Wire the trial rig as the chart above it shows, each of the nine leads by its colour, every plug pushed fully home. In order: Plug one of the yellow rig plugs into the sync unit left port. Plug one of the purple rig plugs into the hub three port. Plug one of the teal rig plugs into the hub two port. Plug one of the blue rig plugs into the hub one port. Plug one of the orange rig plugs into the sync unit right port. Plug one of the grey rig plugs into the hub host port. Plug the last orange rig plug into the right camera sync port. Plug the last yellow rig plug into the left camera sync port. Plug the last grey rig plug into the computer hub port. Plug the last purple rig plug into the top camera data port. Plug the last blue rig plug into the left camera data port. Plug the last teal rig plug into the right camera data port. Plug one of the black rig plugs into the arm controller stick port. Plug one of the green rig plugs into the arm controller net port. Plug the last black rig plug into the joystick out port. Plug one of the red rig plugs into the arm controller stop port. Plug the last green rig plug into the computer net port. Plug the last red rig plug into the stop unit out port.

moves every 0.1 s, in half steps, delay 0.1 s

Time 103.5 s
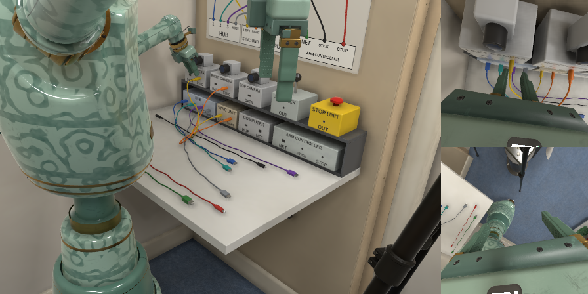C525 R521544388500600499510499401110e478497331 L480603633540587529558501419027e407578568

L525470401497536501500e478500490
L530484396497536501500
L533494395497536501500
L535500396497536501500
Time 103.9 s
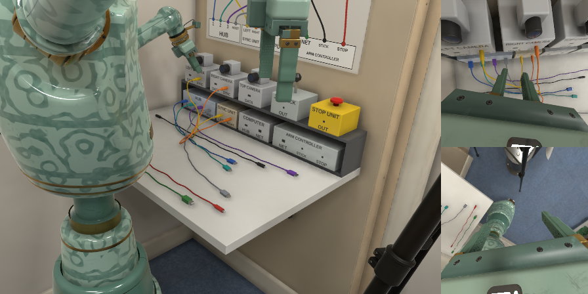C525 R521544388500600499510499401110e478497331 L485598611546587518535501406030e403578565

L535502396498536499503e498506493
L536506394498536499500e505510491
L536510394497534501500e508508494
L533514395497534501500e512508496
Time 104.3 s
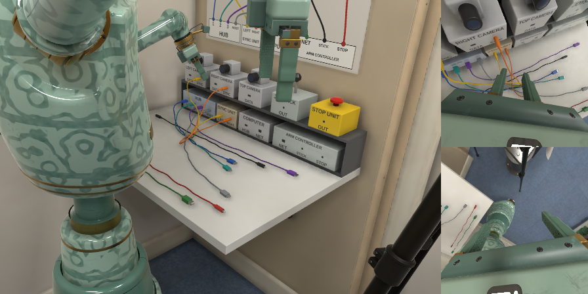C525 R521544388500600499510499401110e478497331 L493599589549587505510501400033e403579564

L532518397498534499500e515512495
L530522398498534499500e518516491
L526524397498532499500e519518490
L524528396498532499500e521520484
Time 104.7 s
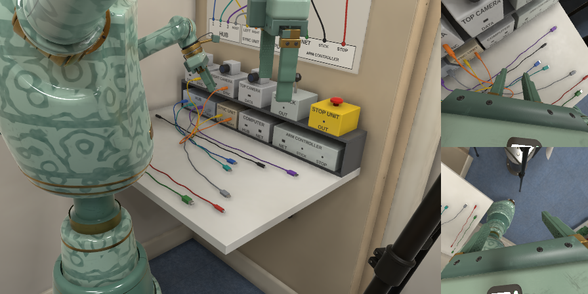C525 R521544388500600499510499401110e478497331 L500603566548587493485500401033e407583562

L522532397497532501500e522522480
L516536400498530499500e522526474
L514538401498530499500e520530467
L512540400498528499500
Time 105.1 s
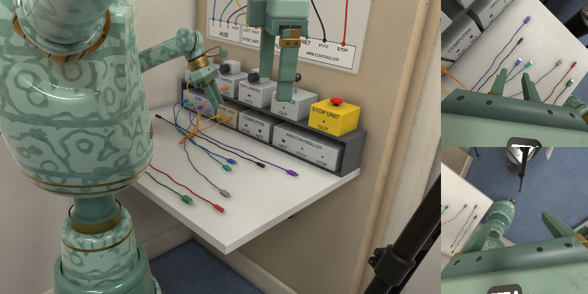C525 R521544388500600499510499401110e478497331 L504611544545587482463500407033e412588556

L509542401498528499500
L506546405498528499500e514528454
L506548406501526498500
L505550408501526498500
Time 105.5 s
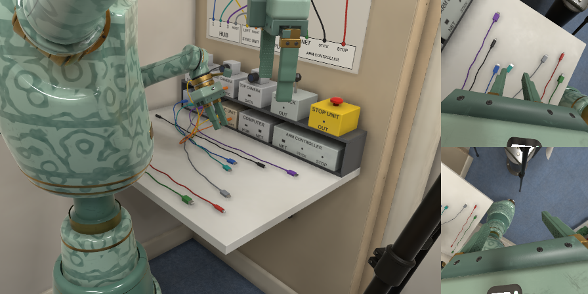C525 R521544388500600499510499401110e478497331 L506621523540587472444499417033e416594546

L502554410498526499500
L501558413498524499500e512520453
L503562418501524498500e512518453
L503566425501524498500e515512463
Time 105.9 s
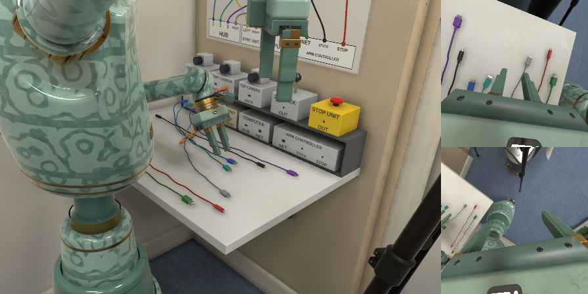C525 R521544388500600499510499401110e478497331 L507633503535587465429500430033e419599537

L504566436498524499500e518508473
L504556459498518499500e517506483
L504542478500512500500
L501524492
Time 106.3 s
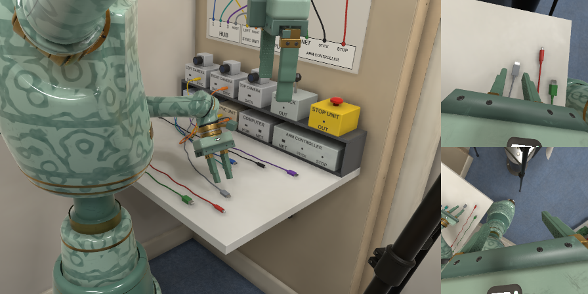C525 R521544388500600499510499401110e478497331 L508647491529587459419500442033e423600532

hold
hold
hold
hold
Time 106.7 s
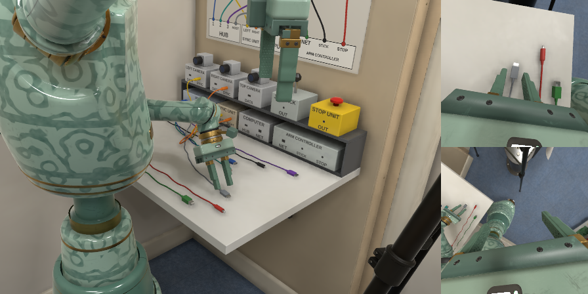C525 R521544388500600499510500401110e478497331 L508649490528587459418500443033e423600532

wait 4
L502508501
L503518499500498500500
L501518496
L501514498501498498500
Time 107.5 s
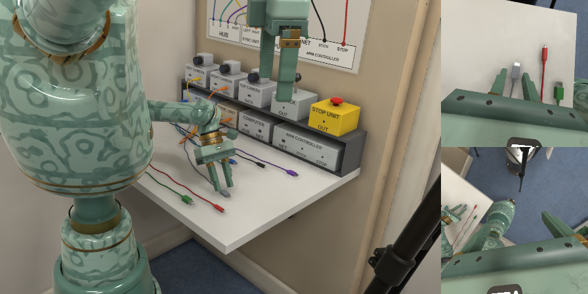C525 R521544388500600499510499401110e478497331 L509651490528587459418500442033e423600531

L503508499
L501506498
hold
hold
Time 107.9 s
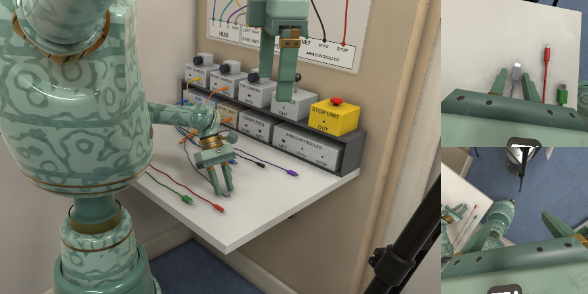C525 R521544388500600499510499401110e478497331 L509653490530587460419501442033e423600531

L500502500500500500468
hold
hold
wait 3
L500476506500492500500
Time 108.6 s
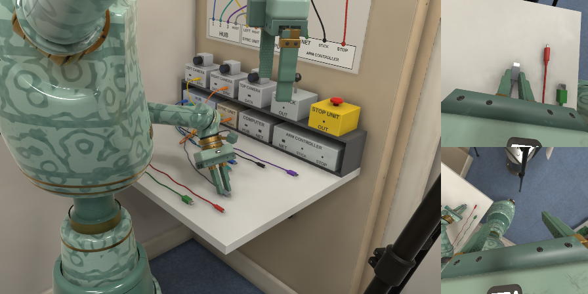C525 R521544388500600499510499401110e478497331 L509653490529587459419500442016e423600531

L502450513500482500500
L502440530500474500500e480500491
L502444547500468500500
L505456559500464500500
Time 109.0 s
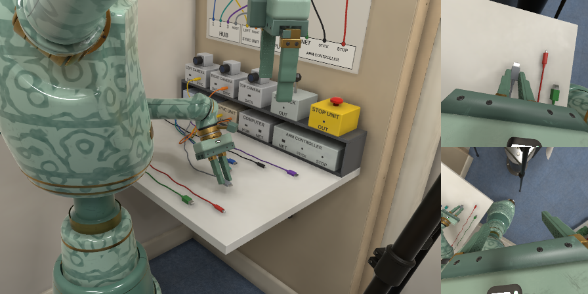C525 R521544388500600499510500401110e478497331 L509642495535586464428500430016e418600530

L508468568499462502500
L509478575500462500500
L509484577502462501500
L509488577502462501500e492498493
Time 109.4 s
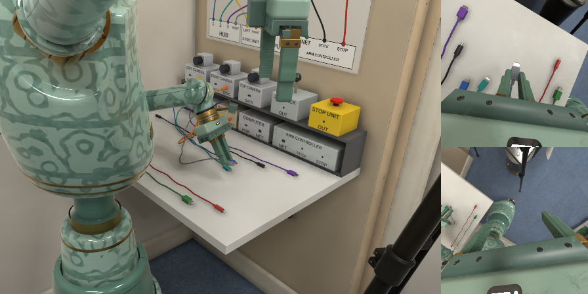C525 R521544388500600499510500401110e478497331 L511636510544586475451500413016e415599531

L511490578500464500500e496500492
L510492580500464500500
L510494580502462501500
L510494580502462501500
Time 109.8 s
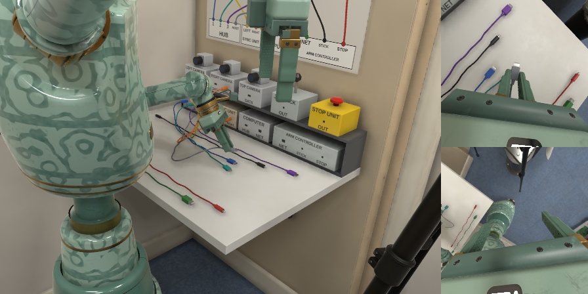C525 R521544388500600499510500401110e478497331 L513634527548587489478500403016e415599530

L510496580502464501500
L510498580500464500500
L511498578500462500500
L509500577502462501500
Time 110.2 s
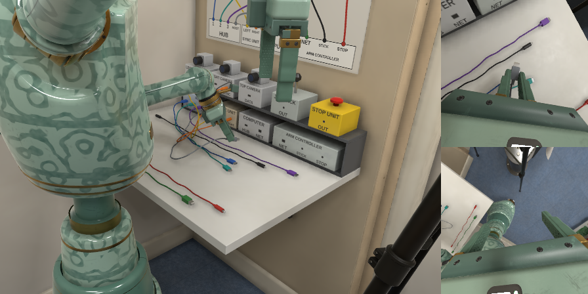C525 R521544388500600499510500401110e478497331 L515633545549587502506499400016e419600531

L507502577502462501500
L507504577503464499500e528504493
L505506576502464501500
L507510577500462500500
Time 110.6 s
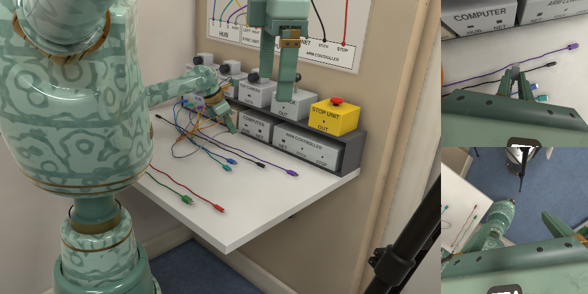C525 R521544388500600499510500401110e478497331 L517634560547587515531500405016e423601530

L511514578500462500500
L514520575502464501500
L518524570503466499500
L519526555503474499500
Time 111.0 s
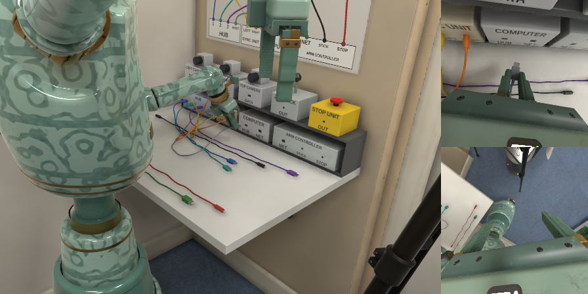C525 R521544388500600499510500401110e478497331 L520638579540587529559500419016e434600532

L518522540502482501500
L515514524500490500500
L511504512
L504500506
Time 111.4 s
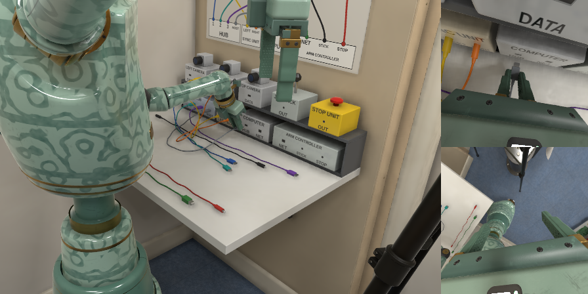C525 R521544388500600499510500401110e478497331 L523642587536587534568500427016e439600534

hold
hold
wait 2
L501500498
hold
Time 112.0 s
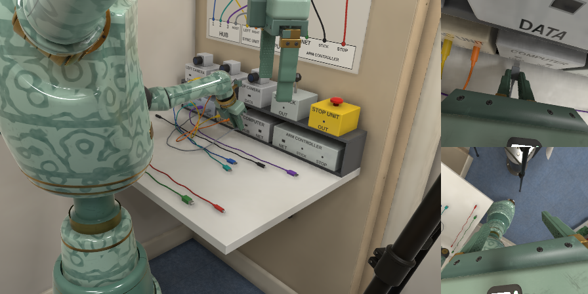C525 R521544388500600499510499401110e478497331 L524642587536587534568500427016e440599534

hold
hold
L503498503
L506496508
L507496509
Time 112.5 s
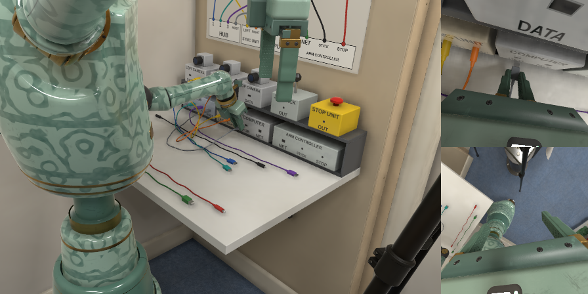C525 R521544388500600499510499401110e478497331 L525642588536587534568500427016e441599535

L509498510
L509500510
L509500510
L509498510
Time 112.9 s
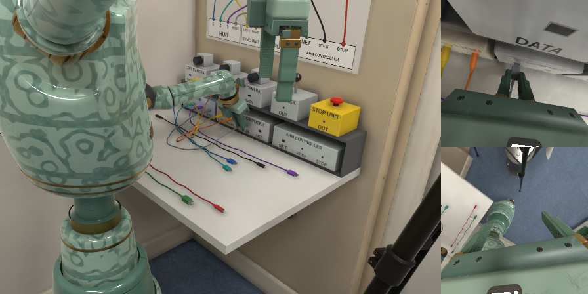C525 R521544388500600500510500401110e478497331 L526642590536587534568500427016e443598536

L511500512
L514500514
L514500514
L511500510
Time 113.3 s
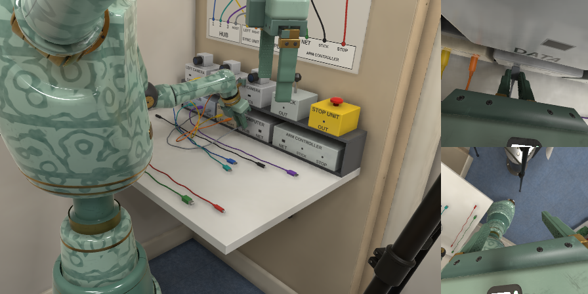C525 R521544388500600500511500401110e478497331 L528642591535588533568501427016e445598537

hold
hold
hold
L503500503
L500500500503500497516
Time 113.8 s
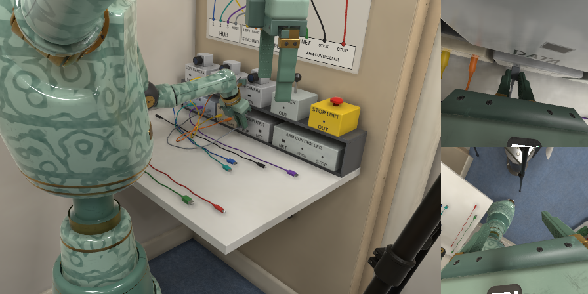C525 R521544388500600500510500401110e478497331 L528642591535587533568501427016e445598537

L498498499
hold
hold
hold
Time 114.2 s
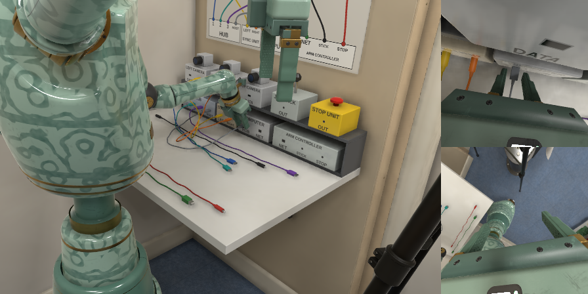C525 R521544388500600499510499401110e478497331 L528642591536587534568501426032e444598537

hold
L493478489500508500500
L487454476500516500500
L490448462500526500500
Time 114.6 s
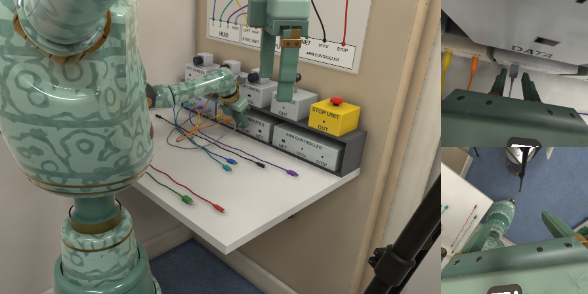C525 R521544388500600499510499401110e478497331 L526637588538587532563501423032e442599536

L498454451500534500500
L509468446500538500500
L517480445500538500500
L523490442500538500500
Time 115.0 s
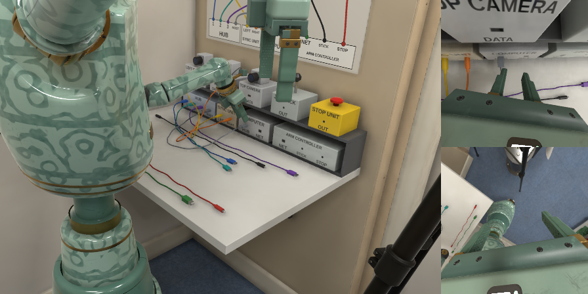C525 R521544388500600499510499401110e478497331 L527630577546587521540501409032e438599536

L527496442498538499500
L531498441498538499500
L536500441500538500500
L538502439500536500500
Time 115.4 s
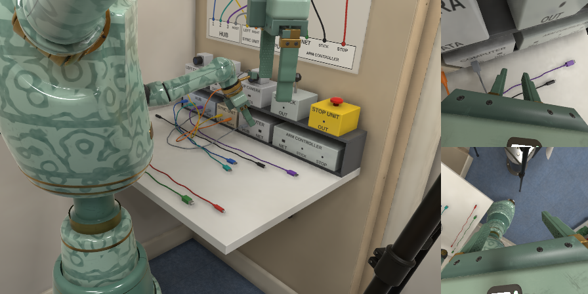C525 R521544388500600499510499401110e478497331 L534629564550587507512501401032e440598538

L541504438498536499500
L543504439498538499500
L542506441500538500500
L540508440500536500500
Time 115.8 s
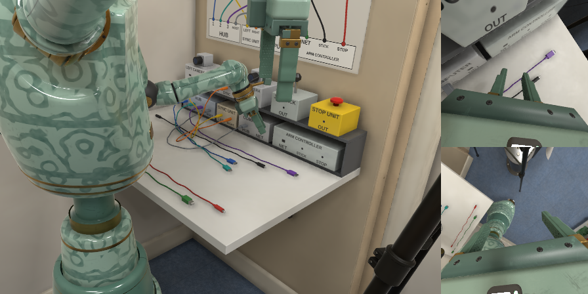C525 R521544388500600499510499401110e478497331 L544631550549587493484501401032e447597539

L540510440498536499500
L538510441498538499500
L537512443501538498500
L535518444501536498500
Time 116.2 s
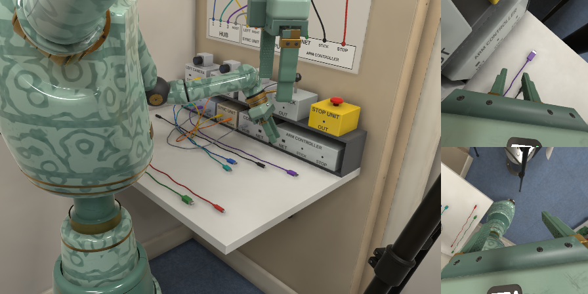C525 R521544388500600499510499401110e478497331 L553634537545587479457501410032e456594539

L535526444498536499500
L533540450500536500500
L529550455500534500500
L520550467500524500500
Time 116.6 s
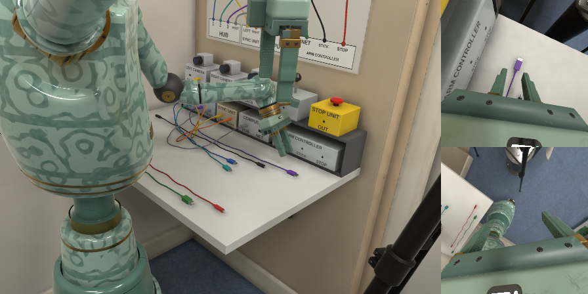C525 R521544388500600499510499401110e478497331 L560642526537587467434500425032e467590537

L512542483500514500500
L505524493
L501506498
L498500499500500500500
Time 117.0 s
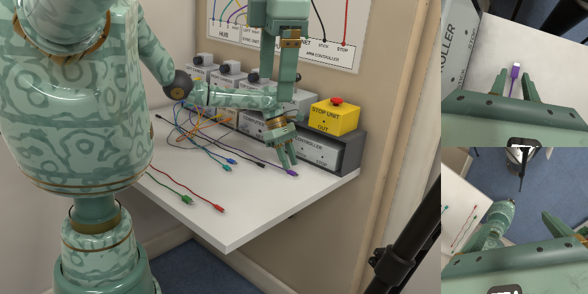C525 R521544388500600499510499401110e478497331 L562648524535587465429500430032e471588535

hold
L500502500
L501510498
L503516497
L503516497
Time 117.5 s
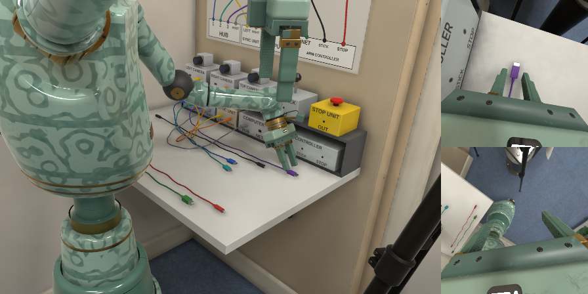C525 R521544388500600499510499401110e478497331 L562650523535587464429500430032e472588534

L503512497
L501510498
L500506500
hold
